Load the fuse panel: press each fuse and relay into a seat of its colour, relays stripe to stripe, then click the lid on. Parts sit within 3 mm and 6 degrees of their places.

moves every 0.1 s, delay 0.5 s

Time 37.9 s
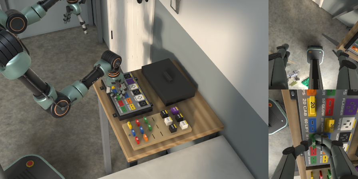C545 R482804541509600504591490540001t500491644i512510645m488509646e424755481 L426763627500600500575500434126t500575645i512426647m488426647e365725581

R499499499t500498500i500502500m500502500
R498496499t500497500i500503500m500503500
R499492499
R500484497
R504477493i500501500m500503500
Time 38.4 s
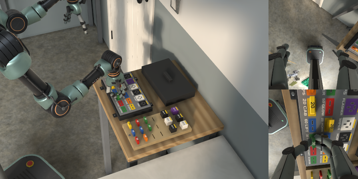C545 R483804541508600504591491540004t500489644i512511646m488510646e424755481 L426763628500600500575500434126t500575645i512426647m488426647e365725581

R516483480t500498501
R527494467i500502501
R532499459500501501500t500497501
R533499457500501501500
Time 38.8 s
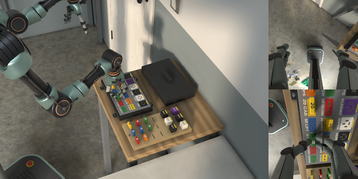C545 R483800540508600503591491540010t500486644i512514646m488513647e425755480 L426763628500600500575500434126t500575645i512426647m488426647e365725581

R533499458500501501500
R532499459
R532498459499501501500
R532499458
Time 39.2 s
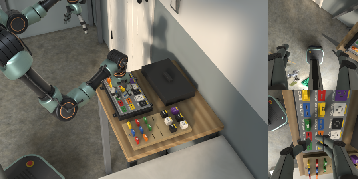C545 R493797529507600503592492539013t500485645i512515646m488516647e434750469 L426763628500600500575500434126t500575645i512426647m488426647e365725581

R531500461
R527503465
R518512475500500500500
R509520486
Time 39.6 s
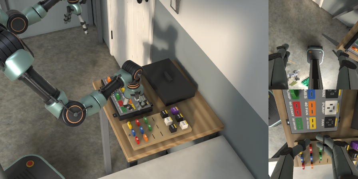C545 R508797510506600503592494538015t500483645i512515647m488516647e444741456 L426763627500600500575500434126t500575645i512426647m488426647e365725581

R502520496
R500514499
R498507500
hold
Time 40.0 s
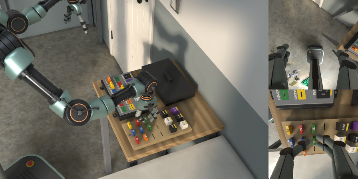C545 R520800496505600503592495538015t500483645i512516647m488516647e449735452 L426763627500600500575500434126t500575645i512426647m488426647e365725581

hold
hold
R499499500t500504500i500495500m500496500
Rm500495500
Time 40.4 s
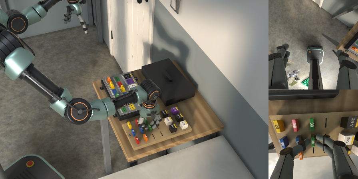C545 R521807495505600503592495538015t500483645i512516647m488516647e449736455 L426763628500600500575500434126t500575645i512426647m488426647e365725581

Rt500504500i500494500m500495500
R498499500t500504500i500494500m500495500
Rt500499500i500494500m500495500
R498498500t500507497i500494497m500494498
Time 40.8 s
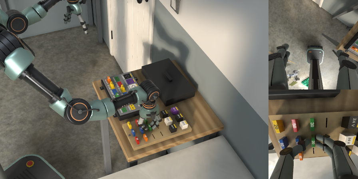C545 R521807495505600502592495538014t500484645i512515647m488515647e449736455 L426763627500600500575500434126t500575645i512426647m488426647e365725581

R498495499t500524487i500481490m500482491
R498491499t500538473i500471481m500472482
R498483500t500541468i500468478m500468479
R497476502t500540469i500467478
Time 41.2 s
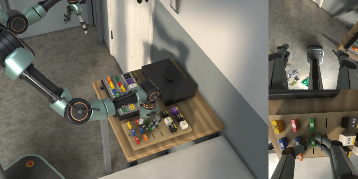C545 R521807495505600502592495538006t500487646i512510648m488511647e449736455 L426763627500600500575500434126t500575645i512426647m488426647e365725581

R488471508t500539470
R478472515500500499500
R468481523
R463491528500501499500
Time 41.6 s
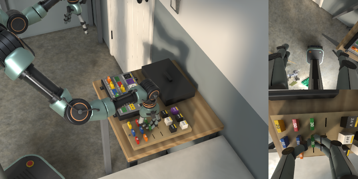C545 R521803495505600502592495538002t500489644i512508646m488508646e449735453 L426763627500600500575500434126t500575645i512426647m488426647e365725581

R461497531501501499500
R461499531501500499500
R463499528
R466500526500500499500
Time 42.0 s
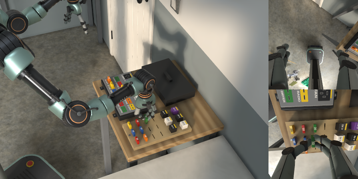C545 R511793502506600502592493538002t500490644i512508646m488509646e447735449 L426763627500600500575500434126t500575645i512426647m488426647e365725581

R473504520
R480509515
R489511508501500500500
R495511502
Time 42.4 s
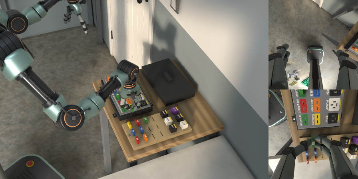C545 R497793514508600503592492538002t500490644i512508646m488509646e440743452 L426763628500600500575500434126t500575645i512426647m488426647e365725581

R498506499
hold
R499499500
hold
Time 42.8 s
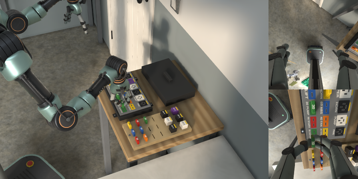C545 R488796521509600503592491537002t500490644i512508646m488509646e433749458 L426763628500600500575500434126t500575645i512426647m488426647e365725581

hold
hold
hold
R500499500
hold
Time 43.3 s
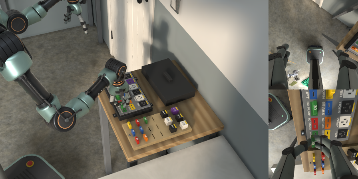C545 R488798521509600504592491537002t500490644i512508646m488509646e432749458 L426763627500600500575500434126t500575645i512426647m488426647e365725581

hold
hold
R500499500
R501500501500499500500
R503501501
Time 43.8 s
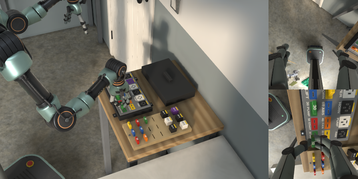C545 R489798521509600504592491537002t500490644i512508646m488509646e432749458 L426763627500600500575500434126t500575645i512426647m488426647e365725581

R503501502499499500500
R503502502499499501500
R502502502
R501503501500499500500
R499504500
R498504499t500538471
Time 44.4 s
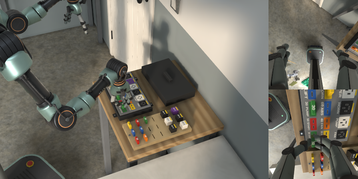C545 R490799521508600503592491539002t500490644i512508646m488509646e433749460 L426763627500600500575500434126t500575645i512426647m488426647e365725581

R498505499
R498507499t500538472m500467479
R499509499
R498511499
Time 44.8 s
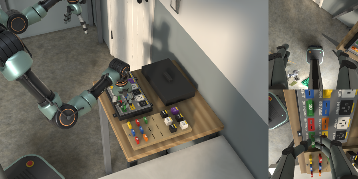C545 R491801522507600503591492540002t500490644i512508646m488509646e433750461 L426763627500600500575500434126t500575645i512426647m488426647e365725581

R498513498t500538471
R498515498
R497516498
R497518497
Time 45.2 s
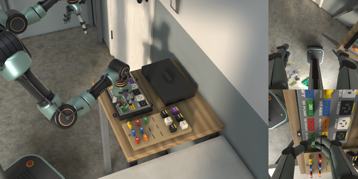C545 R491801522508600503591491540001t500490643i512508646m488509646e433750462 L426763627500600500575500434126t500575645i512426647m488426647e365725581

R496518496t500534475
R496516497
hold
Rt500532478i500462477
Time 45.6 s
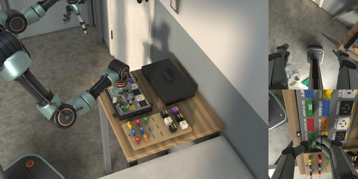C545 R492802523509600504591490540001t500493641i512511647m488511646e433750462 L426763628500600500575500434126t500575645i512426647m488426647e365725581

R497515497
hold
hold
R497516497
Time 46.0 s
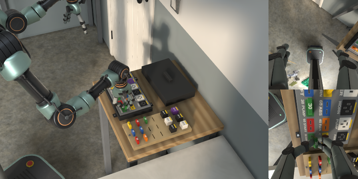C545 R491803522509599504591490540000t500495639i512512647m488512647e432750462 L425763627500600500575500434126t500575645i512426647m488426647e365725581

R497517497
R497518497
hold
R497518497
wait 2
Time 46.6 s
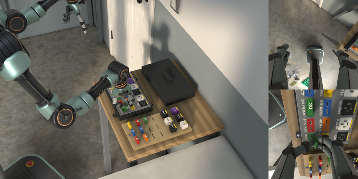C545 R491803522510599504591490540000t500496639i512513647m488512647e432750462 L425763627500600500575500434126t500575645i512426647m488426647e365725581

R498519497
R498520497
R497521497
Rt500529480
R498521497
hold
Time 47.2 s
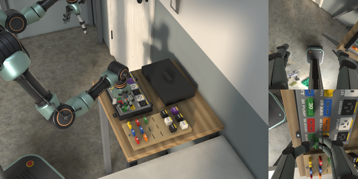C545 R491803522510599504591489540000t500497638i512513647m488513647e432750462 L425763627500600500575500434126t500575645i512426647m488426647e365725581

hold
R498515497
R499510498
R499505498
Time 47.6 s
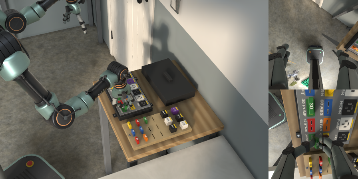C545 R491804522510599504591489540000t500498637i512514648m488513647e432750462 L425763627500600500575500434126t500575645i512426647m488426647e365725581

R499501498
R498496498
R499491499
R499487499
R498486499i500460475m500461476
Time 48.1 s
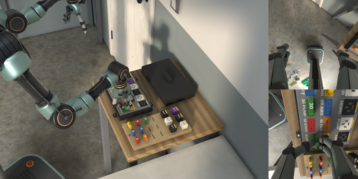C545 R491803522508600503591491540000t500497638i512513648m488513647e432750462 L426763628500600500575500434126t500575645i512426647m488426647e365725581

R493490498
R490495497
R492498497
hold
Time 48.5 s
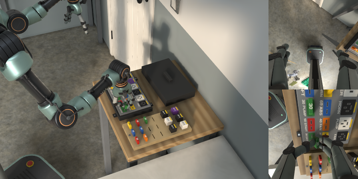C545 R491800522508600503591492540000t500498638i512514648m488514648e433750461 L426763628500600500575500434126t500575645i512426647m488426647e365725581

hold
hold
hold
Rt500527482i500462477m500463478
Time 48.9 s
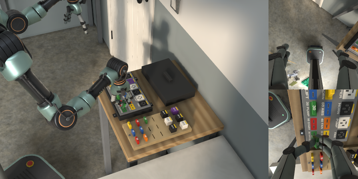C545 R489798521508600503591492540000t500498638i512514648m488514648e433749459 L426763627500600500575500434126t500575645i512426647m488426647e365725581

Rt500523486i500466480m500467481
Rt500518490i500470484m500471484
Rt500514494i500474487m500475487
Rt500509497i500479490m500480490
Rt500504500i500483493m500485493
Rt500503501i500486494m500487494
Rt500503500i500487495m500488495
Rt500504499i500489496m500490496
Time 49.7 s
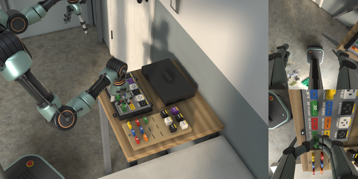C545 R489798521507600503591492540000t500497639i512514648m488514648e433749459 L426763627500600500575500434126t500575645i512426647m488426647e365725581

Rt500505498i500491496m500492497
Rt500505498i500492497
Rm500493497
R499499500
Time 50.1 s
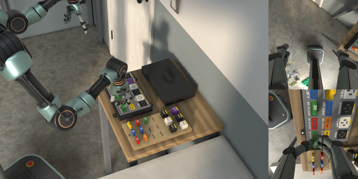C545 R489798521507600503591492540004t500492643i512513648m488513648e433749459 L426763627500600500575500434126t500575645i512426647m488426647e365725581

R500501500501500499500t500504498
R502504501501501498500i500493498m500494498
R502505501501501498500
R502505501501501498500t500504499
R500506500501500498500
R499507500m500495498
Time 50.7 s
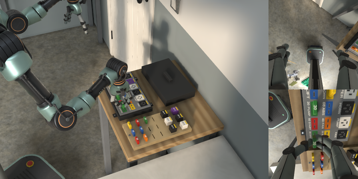C545 R489798521508600504591491540004t500492643i512513648m488513648e433749458 L426763627500600500575500434126t500575645i512426647m488426647e365725581

R499506500
R498507500
hold
hold
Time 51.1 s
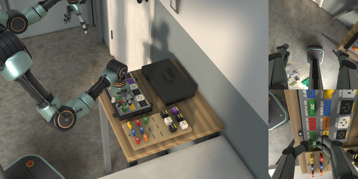C545 R490801521510599505592489538005t500491643i512513649m488513648e432750458 L426763627500600500575500434126t500575645i512426647m488426647e365725581

hold
R499499500
hold
hold
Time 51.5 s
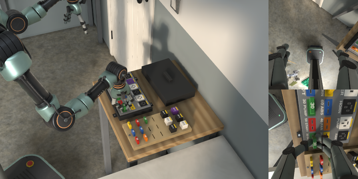C545 R490803521511599505591488539004t500491644i512513648m488513647e431750459 L426763627500600500575500434126t500575645i512426647m488426647e365725581

hold
hold
R499499500
hold
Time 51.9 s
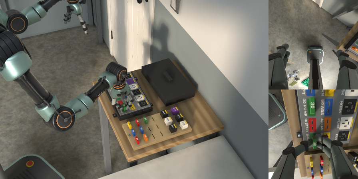C545 R490803521511599505591488539005t500491644i512512648m488513647e431750459 L426763627500600500575500434126t500575645i512426647m488426647e365725581

hold
Ri500495498m500496499
Rt500502499i500498499m500498499
Rt500499500i500501500m500501500
Rt500498500i500502500m500502500
Rt500497500i500503500m500503500
Rt500496500i500504500m500504500
Rt500492500i500508499m500506499
Rt500493501i500505499m500504499
hold
Ri500500499
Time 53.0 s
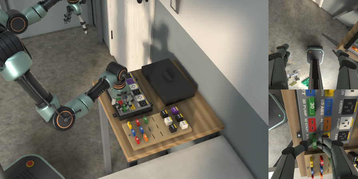C545 R490803522511599505591488539010t500488644i512515648m488515647e431750459 L426763627500600500575500434126t500575645i512426647m488426647e365725581

Rt500499501
hold
hold
hold
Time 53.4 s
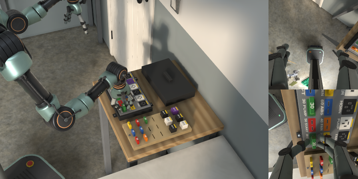C545 R490803522511599505591488539022t500480646i512519647m488519647e431750459 L426763627500600500575500434126t500575645i512426647m488426647e365725581

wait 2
R499498500499501501500
R500496500499501502500
R500495501
R499496500499500501500
hold
R499498500
hold
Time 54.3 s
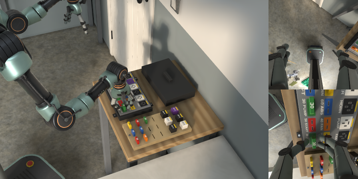C545 R491803522509599504592490538022t500480646i512519647m488519647e432750460 L426763627500600500575500434126t500575645i512426647m488426647e365725581

Rt500501500i500499500m500499500
Rt500505500i500495500m500495500
hold
Rt500505500i500495500m500495500
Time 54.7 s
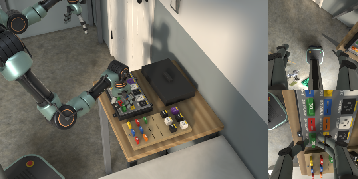C545 R491802522508600503592491538022t500480646i512519647m488519647e432750461 L426763627500600500575500434126t500575645i512426647m488426647e365725581

Rt500505500i500495500m500495500
Rt500505500i500495500m500495500
Rt500505500i500495500m500495500
Rt500501500i500494500m500495500
Rt500510496i500492497m500493497
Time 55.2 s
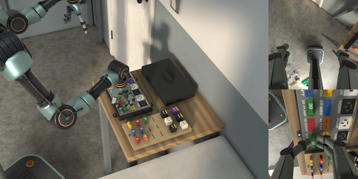C545 R491802522508600503592491538012t500485646i512515647m488514647e432750461 L426763627500600500575500434126t500575645i512426647m488426647e365725581

Rt500527484i500480489m500480489
Rt500540470i500470481m500470481
Rt500541467i500468479m500468480
R499499500i500467479m500468480
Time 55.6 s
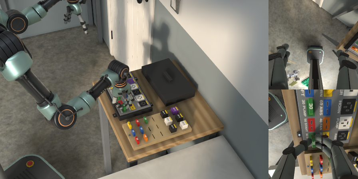C545 R491802522508600503592491538006t500488646i512511647m488511647e432750461 L426763627500600500575500434126t500575645i512426647m488426647e365725581

hold
R499499500
Rt500539469
hold
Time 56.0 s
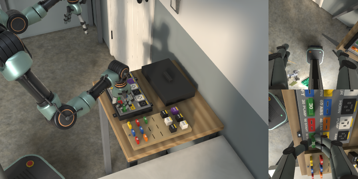C545 R491802522508600503592491538002t500490645i512509646m488509646e432750461 L426763627500600500575500434126t500575645i512426647m488426647e365725581

hold
R498500500
R498502499
R498504499
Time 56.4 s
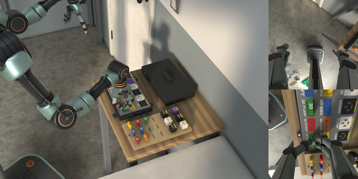C545 R491802522508600503592491538002t500491644i512509646m488509646e432750461 L426763627500600500575500434126t500575645i512426647m488426647e365725581

R498506499
R498508499
R498509499
R498511499
R499511499
R498511498
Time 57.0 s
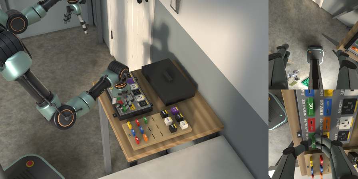C545 R491803522509600503592491538002t500491644i512510646m488510646e432750461 L426763627500600500575500434126t500575645i512426647m488426647e365725581

hold
hold
R499510499t500537472i500468481m500468481
R499507499t500520489i500483493m500484493
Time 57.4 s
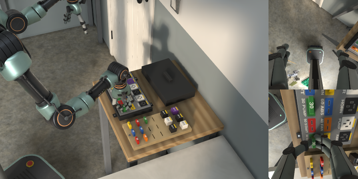C545 R491804522509599504592490538001t500491644i512510646m488510646e431751462 L426763627500600500575500434126t500575645i512426647m488426647e365725581

R499504499500501501500t500500499i500500501m500500501
R499502499t500499500i500501500m500501500
R499500499t500498500i500503500m500503500
R499496500t500498500i500503499m500503499
R499492500t500498500
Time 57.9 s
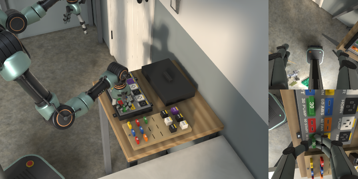C545 R491804522509599504592490538002t500491644i512510646m488510646e431751462 L426763627500600500575500434126t500575645i512426647m488426647e365725581

R499483499i500502500m500502500
R502478497
R516484489500500501500
R531493480t500499500i500502500m500501500
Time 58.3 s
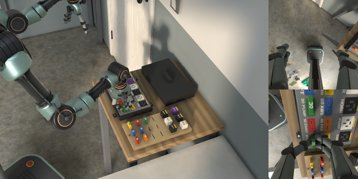C545 R491804522508600503592491537008t500487644i512512646m488512646e432751461 L426763628500600500575500434126t500575645i512426647m488426647e365725581

R538498475499500502500t500498501m500502501
R540499474t500497501
R537502476499500501500
R530506479499500501500
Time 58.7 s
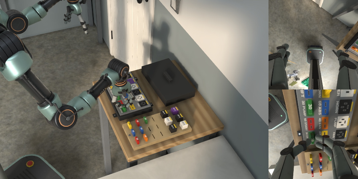C545 R492798521508600504592491537011t500486644i512514646m488514646e436747459 L426763627500600500575500434126t500575645i512426647m488426647e365725581

R518513486
R508519493
R501518499
R499512500
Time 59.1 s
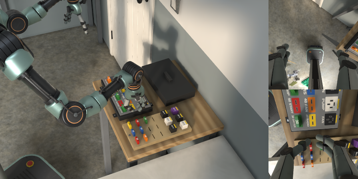C545 R511798509505600502592494538015t500484645i512516646m488516647e445740458 L426763627500600500575500434126t500575645i512426647m488426647e365725581

R498506500
hold
hold
hold
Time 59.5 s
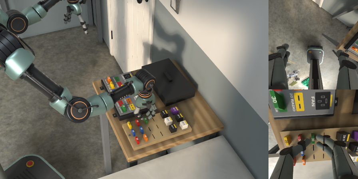C545 R517804506504600502593495538015t500483645i512516646m488516647e447739461 L426763627500600500575500434126t500575645i512426647m488426647e365726581

hold
R498499499t500503501i500497501m500495500
Rt500504501i500496501
R498499500t500505500i500496500m500494500
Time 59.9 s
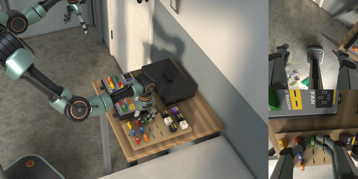C545 R517807506505600502592495538015t500483645i512516646m488516647e447740462 L426763627500600500575500434126t500575645i512426647m488426647e365726581

Rt500506500i500494500m500494500
Rt500506500i500494500m500494500
R499498500t500502499i500499499m500498499
R499495500t500518490i500487493m500486493
R499491499t500533477i500475485m500474484
R498482499t500541466i500466478m500465477
